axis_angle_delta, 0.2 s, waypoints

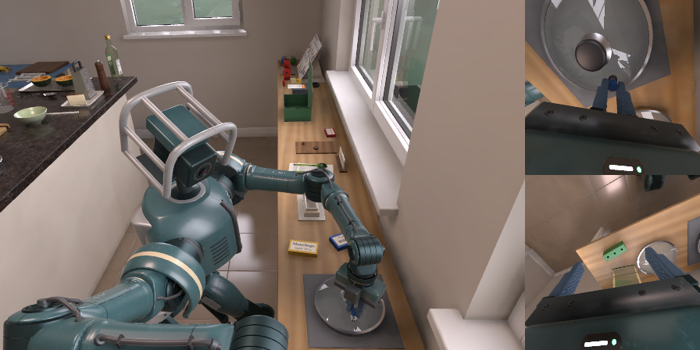R 339 -466 277, 0 0 -100, 0 100 0, 110. L 482 -72 71, -1 0 -100, 87 -48 -1, 16. Base. Camera 405 -679 859, -20 82 -54, 98 22 -4

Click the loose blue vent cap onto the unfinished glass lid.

right position: 0.0 0.0 0.0
left position: 0.0 0.0 -0.5; rotation: -0.42 -0.55 0.72 0.1; gripper: 0.7
base: 0.0 0.0 0.0
